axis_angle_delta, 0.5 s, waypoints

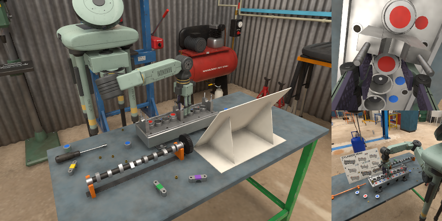R 542 249 117, 0 0 -100, -97 -24 0, 41. Base. Camera 1382 -326 652, -77 43 -47, 50 86 -3

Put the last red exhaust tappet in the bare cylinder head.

position: -0.3 0.8 8.7; rotation: 0.17 -0.13 -0.98 0.5
base: 0.0 0.0 0.0
